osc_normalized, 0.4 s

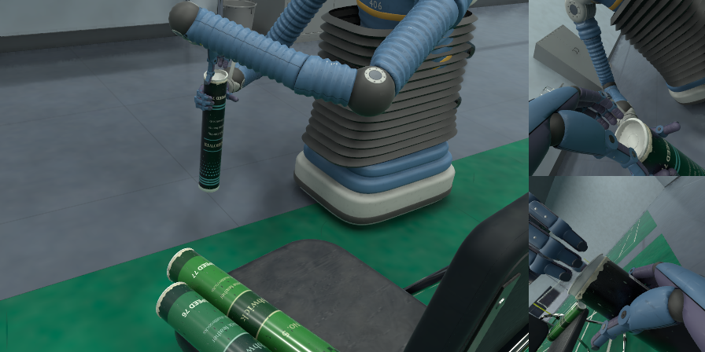R 687 -7 501, 17 98 6, 98 -17 -4, 58, tips 11 8 146, 22 84 141, 7 79 142, -9 83 138. L 704 -28 577, -19 -21 -96, 81 52 -27, 76, tips 15 4 142, 23 -87 142, 6 -87 142, -10 -87 137. Camera 1385 1251 1080, -49 -71 -50, -84 53 7

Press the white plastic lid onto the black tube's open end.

[0.000, 0.000, 0.000, 0.000, 0.000, 0.000, 0.25, 0.000, 0.000, 0.000, 0.000, 0.000, 0.000, 0.000, 0.000, 0.000, 0.000, 0.000, 0.000, -0.003, -0.002, 0.002, 0.000, 0.004, -0.082, -0.30, 0.000, 0.000, 0.000, 0.000, 0.000, 0.000, 0.000, 0.000, 0.000, 0.000, 0.000, 0.000]
